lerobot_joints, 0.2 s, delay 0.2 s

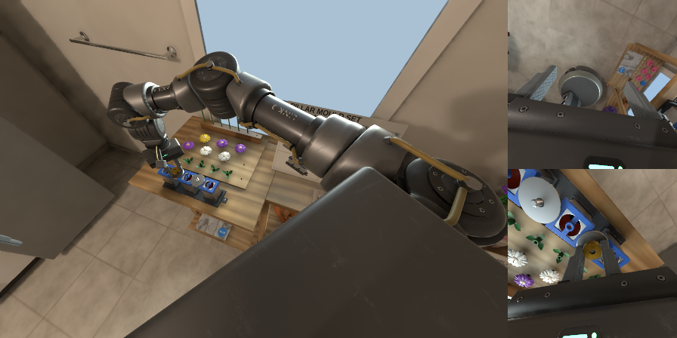R joints 94 -8 -110 56 -75 15 154, 592 0 122, 0 0 -100, -2 100 0, 27. L joints 120 55 -129 106 -73 12 -1, 481 441 202, 0 0 -100, 68 -74 0, 110. Torso joints 807. Base. Head -34 54. Camera 111 -41 643, 49 -33 -81, -56 -83 0
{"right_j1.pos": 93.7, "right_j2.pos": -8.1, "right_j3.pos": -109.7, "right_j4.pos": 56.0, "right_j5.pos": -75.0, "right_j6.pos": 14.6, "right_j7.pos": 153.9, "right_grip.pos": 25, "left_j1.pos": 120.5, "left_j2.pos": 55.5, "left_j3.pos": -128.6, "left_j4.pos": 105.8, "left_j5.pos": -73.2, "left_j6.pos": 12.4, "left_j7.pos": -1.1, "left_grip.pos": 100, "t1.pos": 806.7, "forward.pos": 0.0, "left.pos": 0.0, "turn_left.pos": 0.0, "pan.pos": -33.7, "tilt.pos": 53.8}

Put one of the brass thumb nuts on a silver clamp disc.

{"right_j1.pos": 93.7, "right_j2.pos": -8.1, "right_j3.pos": -109.7, "right_j4.pos": 55.9, "right_j5.pos": -75.0, "right_j6.pos": 14.6, "right_j7.pos": 153.9, "right_grip.pos": 38, "left_j1.pos": 120.5, "left_j2.pos": 55.5, "left_j3.pos": -128.6, "left_j4.pos": 105.8, "left_j5.pos": -73.2, "left_j6.pos": 12.4, "left_j7.pos": -1.1, "left_grip.pos": 100, "t1.pos": 806.8, "forward.pos": 0.0, "left.pos": 0.0, "turn_left.pos": 0.0, "pan.pos": -33.7, "tilt.pos": 53.8}
